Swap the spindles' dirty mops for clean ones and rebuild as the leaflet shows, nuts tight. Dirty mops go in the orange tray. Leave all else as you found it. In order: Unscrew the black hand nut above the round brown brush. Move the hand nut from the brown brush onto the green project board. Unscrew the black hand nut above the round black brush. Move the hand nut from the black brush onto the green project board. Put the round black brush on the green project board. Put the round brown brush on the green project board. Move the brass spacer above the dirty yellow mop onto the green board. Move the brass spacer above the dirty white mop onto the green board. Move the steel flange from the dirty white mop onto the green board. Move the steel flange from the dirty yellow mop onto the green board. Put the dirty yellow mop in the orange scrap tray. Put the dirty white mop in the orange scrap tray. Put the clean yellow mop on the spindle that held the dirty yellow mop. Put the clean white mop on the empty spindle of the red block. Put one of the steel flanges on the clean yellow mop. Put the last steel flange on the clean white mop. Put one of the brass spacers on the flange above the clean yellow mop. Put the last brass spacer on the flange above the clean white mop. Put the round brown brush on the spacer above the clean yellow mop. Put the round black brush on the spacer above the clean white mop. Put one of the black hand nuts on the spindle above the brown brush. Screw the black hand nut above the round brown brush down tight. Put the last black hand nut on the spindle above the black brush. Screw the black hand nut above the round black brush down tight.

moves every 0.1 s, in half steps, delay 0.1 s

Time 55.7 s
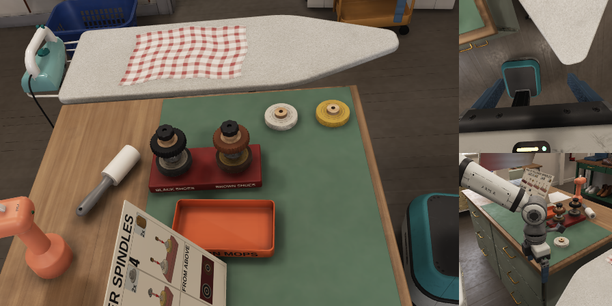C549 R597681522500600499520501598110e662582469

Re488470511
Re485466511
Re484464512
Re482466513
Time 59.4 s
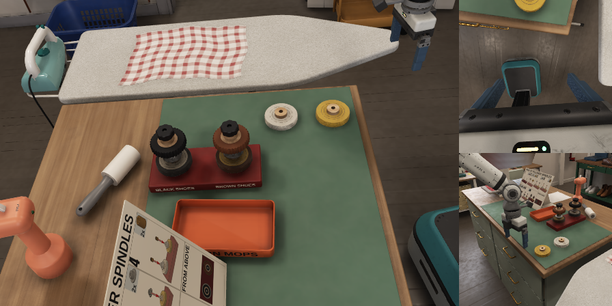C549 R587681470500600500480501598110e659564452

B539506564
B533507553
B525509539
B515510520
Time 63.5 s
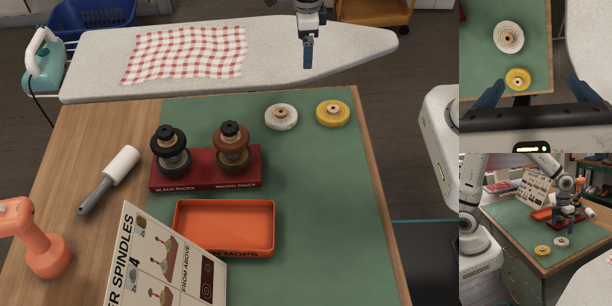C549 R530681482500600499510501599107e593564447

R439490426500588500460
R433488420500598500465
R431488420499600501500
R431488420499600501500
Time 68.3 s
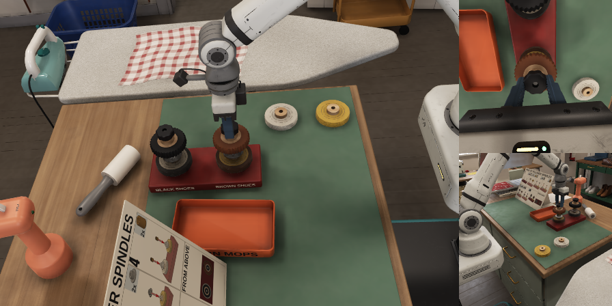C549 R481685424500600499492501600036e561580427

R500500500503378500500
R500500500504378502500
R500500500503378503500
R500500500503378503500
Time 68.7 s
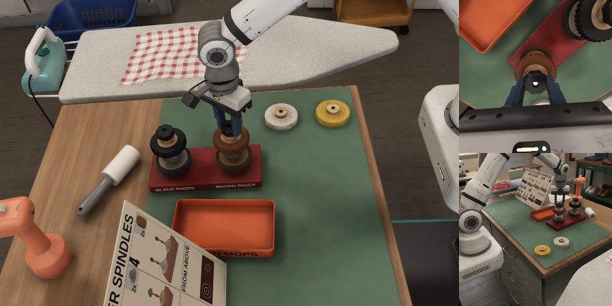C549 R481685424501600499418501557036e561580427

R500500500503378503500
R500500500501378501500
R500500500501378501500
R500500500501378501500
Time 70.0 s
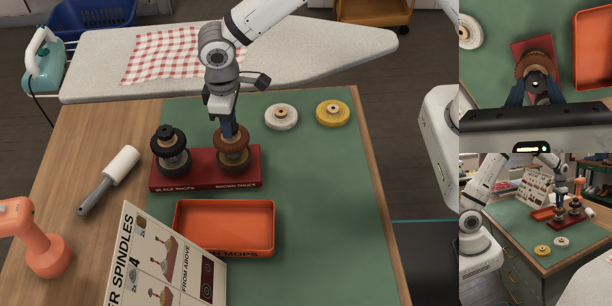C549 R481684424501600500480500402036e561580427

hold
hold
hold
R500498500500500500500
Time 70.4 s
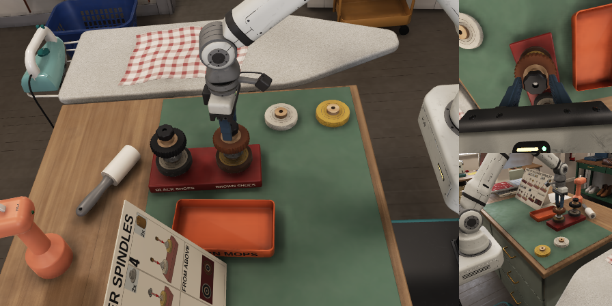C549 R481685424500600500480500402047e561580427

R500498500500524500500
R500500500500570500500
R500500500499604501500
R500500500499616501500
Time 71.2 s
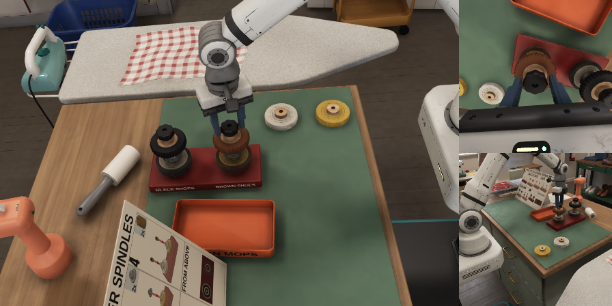C549 R480684424500600500402500479047e561580427

R501500501500616500500
R500500500500616500500
R499500499500618500500
R500498500499618501500
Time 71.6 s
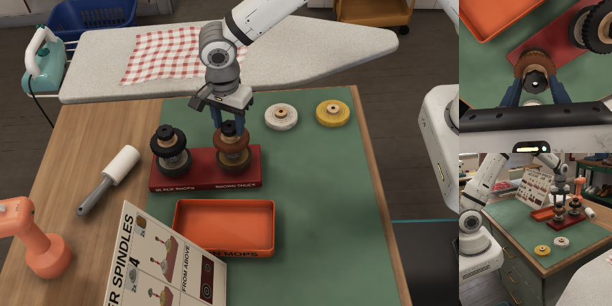C549 R481685424500600500420500560047e561580427

R500498500499616501500
R500500500499616501500
R500500500500618500500
R501500499500618500500
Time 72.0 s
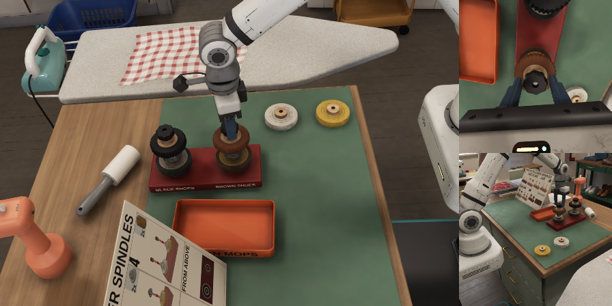C549 R480684424499600500491500600047e561580427

R501500499499616501500
R501500501499616501500
R501498501499616501500
R500498500499618501500
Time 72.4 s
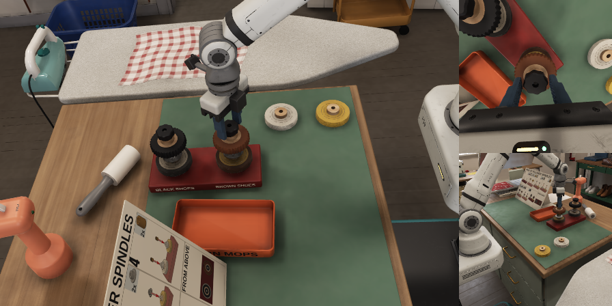C549 R481684424500600500569500573047e561580427

R500500500499618501500
R500500500500616500500
R500500500500616500500
R500500500499618501500
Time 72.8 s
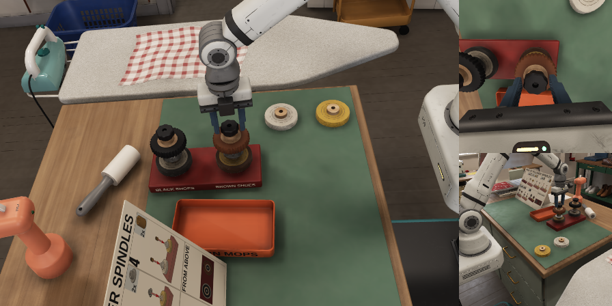C549 R481684424500600500600500497047e561580427

R500500500499618501500
R500498500499616501500
R500500500500590500500
R501500499500546500500
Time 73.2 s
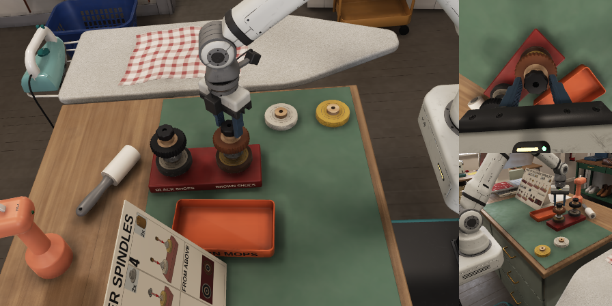C549 R480684424500600500565500424047e561580427

R500500500500514500500
hold
hold
R500500500500500500460
R501498499500500500460
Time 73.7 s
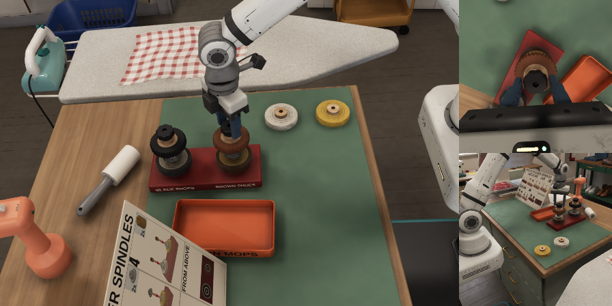C549 R480684424500600500555500417047e561580427

R501498499500500500460
R501500501500498500463
hold
R501500501500500500500
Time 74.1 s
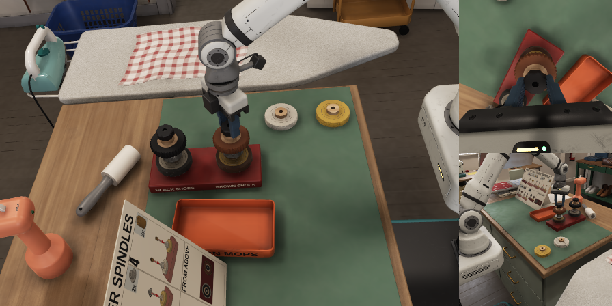C549 R480684424500600500556500417036e561580427

R501498501500476500500
R501498501500430500500
R501498501500396500500
R501498501500384500500
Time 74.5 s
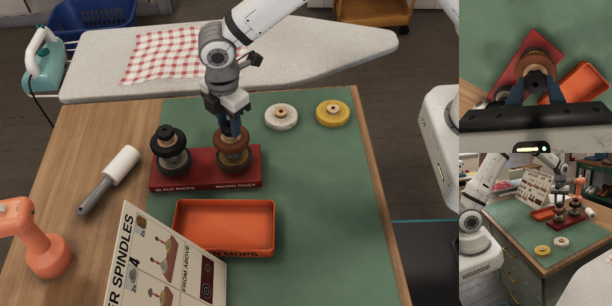C549 R480684424500600500572500431036e561580427

R501498501501382499500
R501498501501382499500
R501498501501382499500
R500498503503384500500
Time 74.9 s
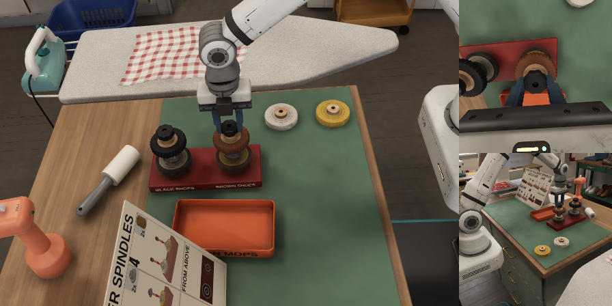C549 R481684424500600499600500508036e561580427

R499498501503384500500
R499498501503382500500
R499498501503382500500
R499498501503382500500
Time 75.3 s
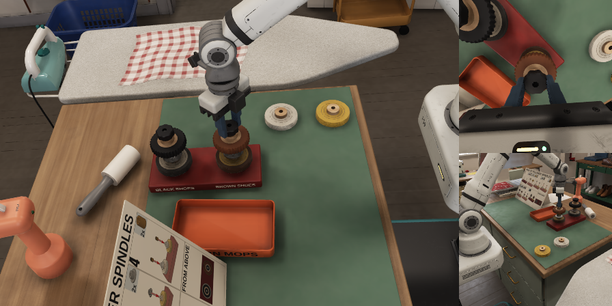C549 R481684424500600499560501580036e561580427

R499498501503384500500
R499498501503384500500
R499498501501382501500
R500498500501382501500
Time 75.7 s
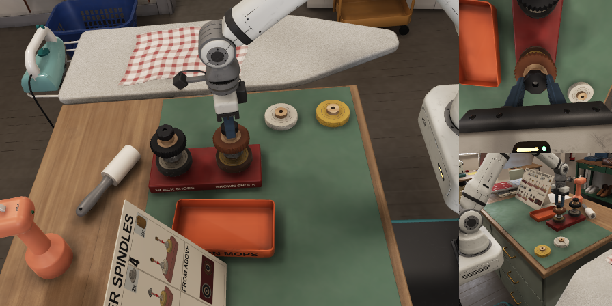C549 R481684424500600499481501598036e561580427

R500498500501382501500
R499498499501382501500
R499498499501384501500
R499498499501384501500
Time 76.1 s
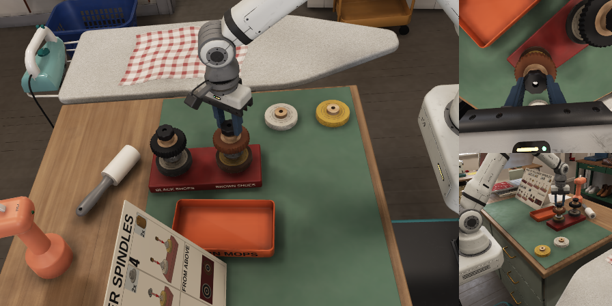C549 R481684424501600499413501550036e561580427

R499498499501382501500
R500498500501382501500
R500498500501384501500
R500498500501384501500
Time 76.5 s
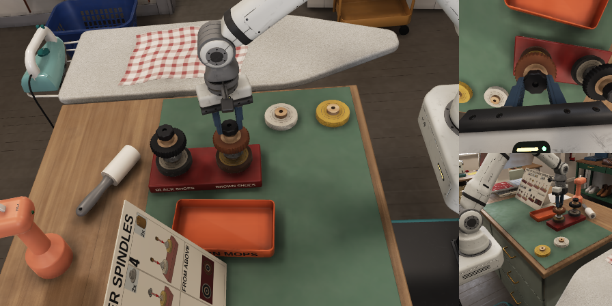C549 R481684425501600500405501468036e561580427

R500498500501382501500
R501498499501382501500
R501498499501408501500
R500498500500454500500
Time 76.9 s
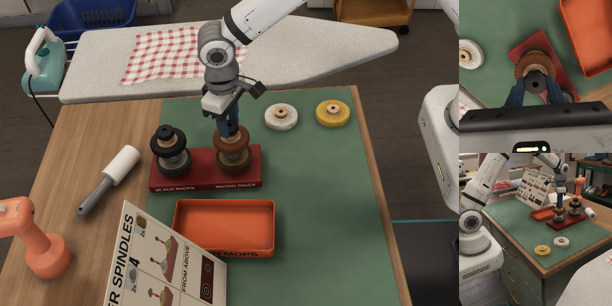C549 R480684424500600500461500408036e561580427

hold
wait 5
R503498500
hold
hold
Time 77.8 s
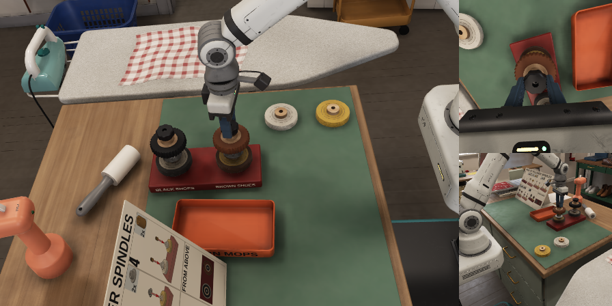C549 R480684424500600500480500402036e561580427

R501498501500498500511
hold
hold
R501498499
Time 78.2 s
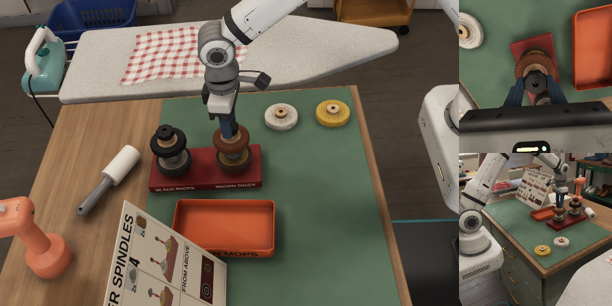C549 R480684425500600500481500402043e561580427

R501500499500526500500
R500500500500570503500
R500500500500604503500
R500498500500616500500
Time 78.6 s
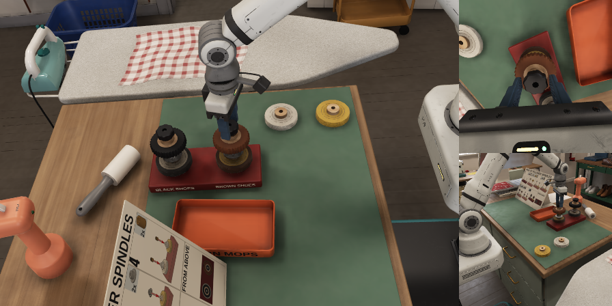C549 R481684424500600500460500409047e562579427

R500498500499618499500
R500500500499618501500
R500500500499616501500
R500498500500616500500
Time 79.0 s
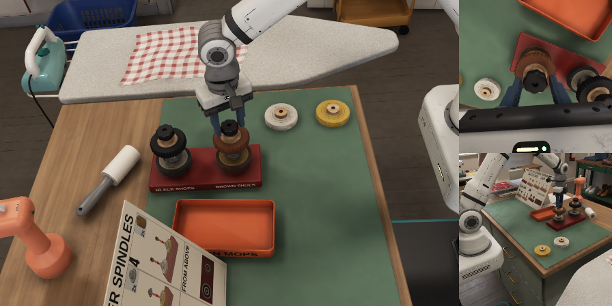C549 R481684424500600500405500470047e562579427

R500500500500618500500
R500500500500618500500
R503500500499616501500
R500498500499616501500
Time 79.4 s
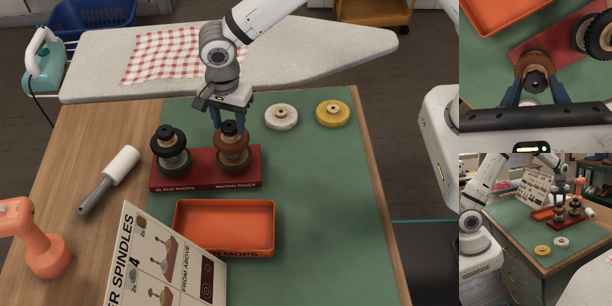C549 R481684424500600500414500551047e562579427

R500500500500616500500
R500500500500618500500
R500500500499618501500
R500498500499616501500
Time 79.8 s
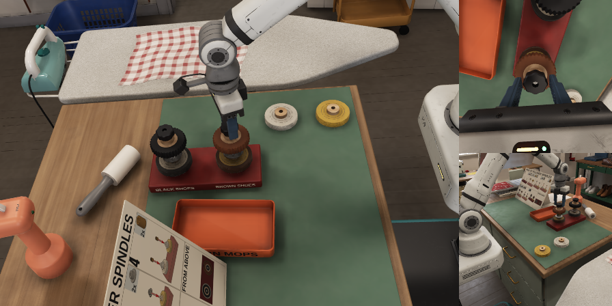C549 R481684424500600500481500598047e562579427

R501498501499616501500
R500500500500618500500
R500500500500618500500
R500500500499616501500
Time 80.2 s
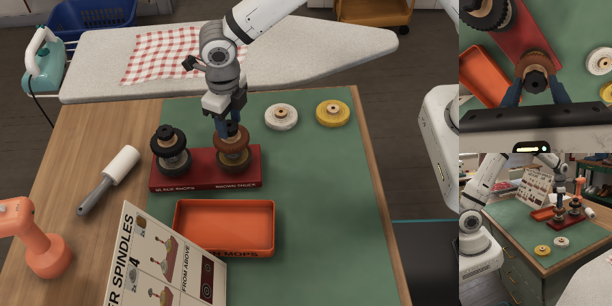C549 R481684425500600500561500579047e562579427

R500500500499616501500
R501498501499618501500
R500500500499618501500
R501500499499616501500
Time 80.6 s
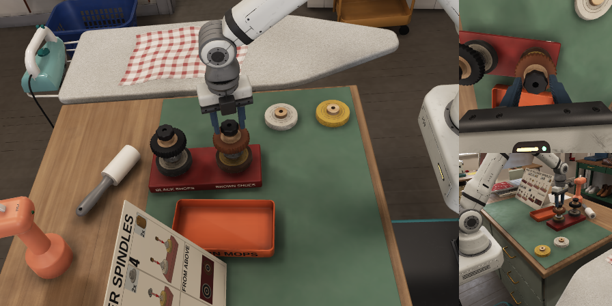C549 R481684425500600500600500507047e562579427

R501500499500616500500
R500498500500616500500
R500500500499592501500
R500500500499548501500
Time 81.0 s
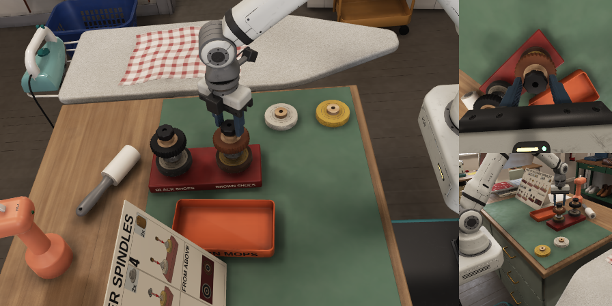C549 R481684424500600500572500430047e561579427

hold
R500498500
hold
R501500501500500500460
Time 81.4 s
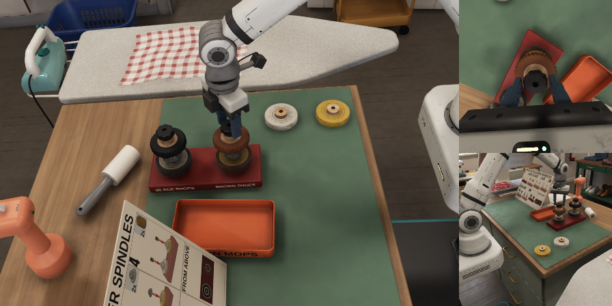C549 R481684424500600500555500417047e562579427

R500500500500500500460
R500500500500500500460
R500498500500498500462
hold
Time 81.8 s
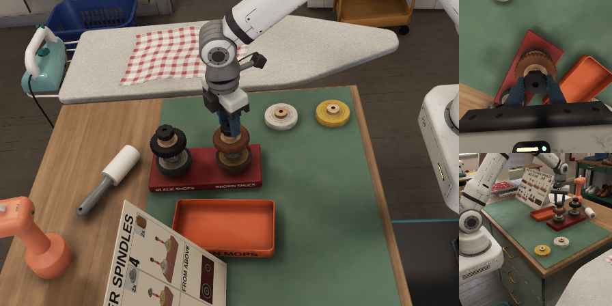C549 R481684424500600500555500417036e562579427

hold
R500498500500476500500
R500498500501430499500
R500498500501396499500
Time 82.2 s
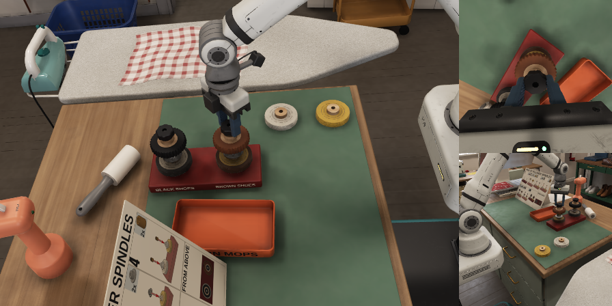C549 R481684424500600500566500425036e562579427

R500498500501384499500
R500498500501384499500
R500498500503384500500
R500498500503382500500
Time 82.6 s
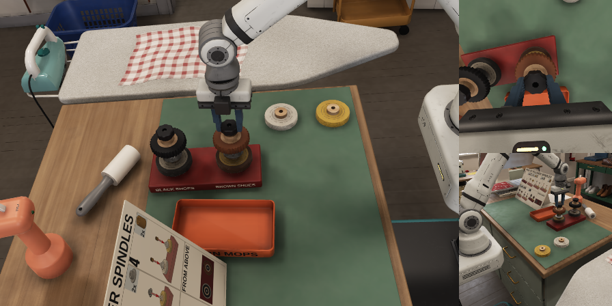C549 R481684424500600499600500497036e562579427

R500498500503382500500
R500498500503382500500
R500498500503384500500
R500498500503384500500
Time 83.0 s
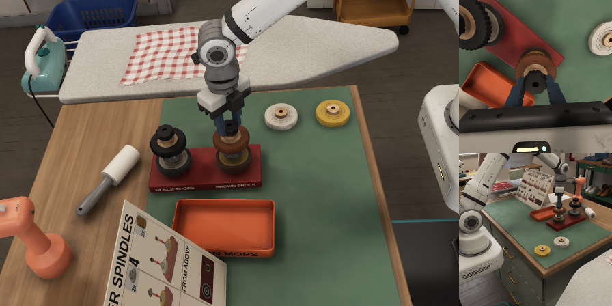C549 R481684424500600499568500573036e561579427

R501498501503382500500
R501498501501382501500
R501498501501382501500
R501498501501384501500
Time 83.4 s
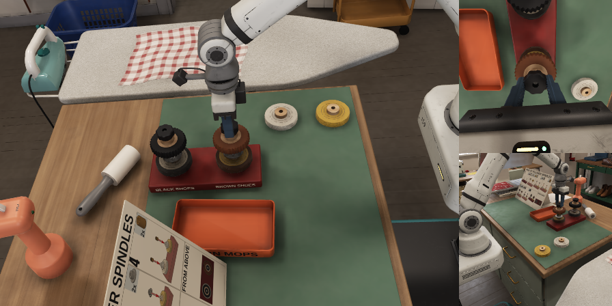C549 R480684424500600499491501600036e561579427

R501498501501384501500
R501498501501382501500
R501498501501382501500
R501498501501384501500
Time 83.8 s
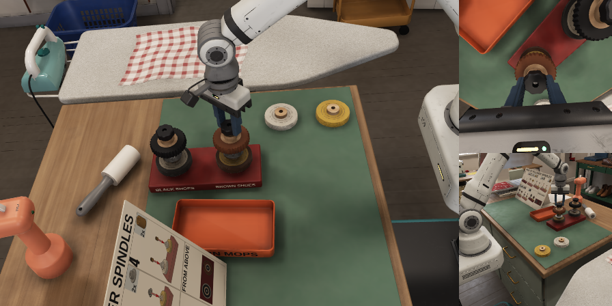C549 R481684424501600499419501559036e561580427

R501498501501384501500
R501498501501382501500
R501498501501382501500
R501498501501382501500
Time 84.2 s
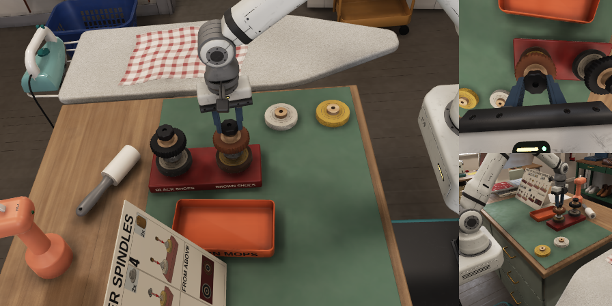C549 R481684424501600500402501479036e561579427

R501498501501384501500
R500498503501384501500
R499498501501382501500
R499498501501408501500
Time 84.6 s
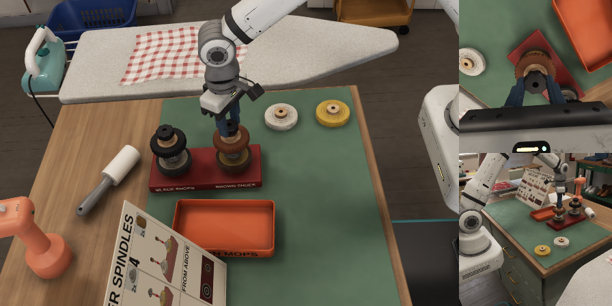C549 R481684424500600500451500413036e562579427

R500498500501454501500
hold
R500498500500498500500
hold
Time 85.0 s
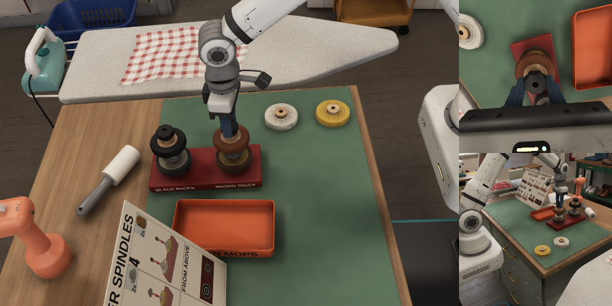C549 R481684424500600500480500402036e562579427

hold
hold
R500498500501500501511
hold
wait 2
